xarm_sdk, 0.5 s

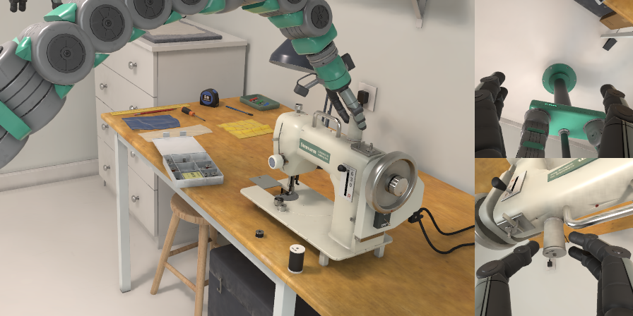R 859 -443 307, 44 -31 -84, 57 82 0, 40, tips 0 -29 145, 12 28 146, -12 28 146. L 504 199 467, 0 0 -100, 16 -99 0, 126, tips 0 75 145, 12 -74 147, -12 -74 147. Camera -134 -1046 672, 67 63 -38, 70 -71 5
right.set_servo_cartesian([859.0, -443.5, 307.0, -179.9, 32.8, 145.1])
right.set_gripper_position(268)
right.move_thumb(0.0, -28.9, 145.1)
right.move_index(11.5, 27.9, 146.2)
right.move_middle(-11.5, 27.9, 146.2)
left.set_servo_cartesian([503.5, 199.0, 467.1, 179.9, 0.3, 9.4])
left.set_gripper_position(850)
left.move_thumb(0.0, 75.1, 145.4)
left.move_index(11.5, -74.1, 146.5)
left.move_middle(-11.5, -74.1, 146.5)

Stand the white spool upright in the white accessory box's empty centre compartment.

right.set_servo_cartesian([859.3, -443.5, 306.7, -180.0, 32.9, 145.1])
right.set_gripper_position(212)
right.move_thumb(0.0, -24.9, 145.1)
right.move_index(11.5, 23.9, 146.2)
right.move_middle(-11.5, 23.9, 146.2)
